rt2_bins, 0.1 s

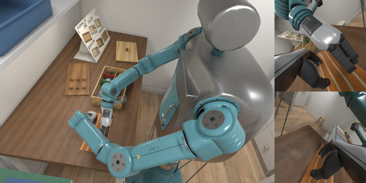R 388 12 36, 0 0 -100, 0 100 0, 55, tips 15 12 124, 21 82 125, 4 82 125. L 469 11 36, -1 0 -100, -3 100 0, 56, tips 15 -11 124, 21 -82 126, 4 -82 126. Base. Camera 275 517 853, -1 -72 -70, -98 -12 14

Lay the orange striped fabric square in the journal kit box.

0 128 128 126 128 128 128 107 128 128 128 128 128 128 128 128 128 128 129 127 128 128 128 106 128 128 128 128 128 128 128 128 128 128 128 128
